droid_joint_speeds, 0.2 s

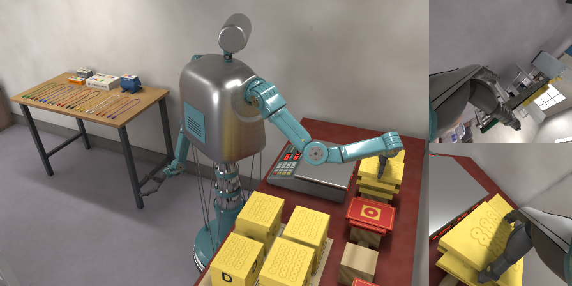R joints 14 49 27 70 70 -85 -60, 406 -583 972, 2 0 -100, 88 48 2, 96, tips 15 -25 116, 21 115 118, 4 115 120. L joints -10 12 -123 28 112 -49 14, -379 236 739, -92 2 39, 39 2 92, 96, tips 15 12 123, 21 -106 124, 4 -106 125. Torso joints 400. Base. Camera -810 -1246 1933, 43 72 -54, 83 -55 -7

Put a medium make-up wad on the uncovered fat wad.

[0.00, 0.00, 0.00, 0.01, 0.00, -0.01, 0.01, 0.00, 0.002, 0.020, 0.008, 0.004, -0.004, 0.006, 0.000, -0.005, 0.002, 0.00, 0.00, 0.00, 0.00, 0.00, 0.00, 0.00, 0.00, 0.000, 0.000, 0.000, 0.000, 0.000, 0.000, 0.000, 0.000, 0.000, 0.000, 0.000, 0.000, 0.00]
